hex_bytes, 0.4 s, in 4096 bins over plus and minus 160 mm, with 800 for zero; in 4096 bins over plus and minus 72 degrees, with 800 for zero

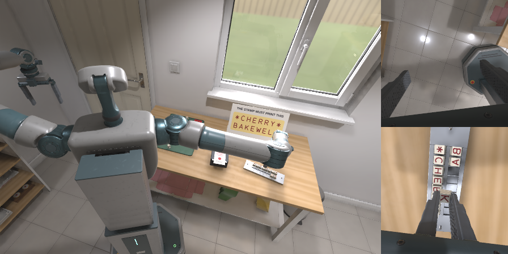R 540 1018 769, -1 100 0, -51 0 -86, 18. L -783 655 893, 0 100 0, 98 0 18, 128. Base. Camera 1112, 3 67 74, 100 -4 0

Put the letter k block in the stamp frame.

92886F9127FC8047E2FFF800800800800800800000800800800
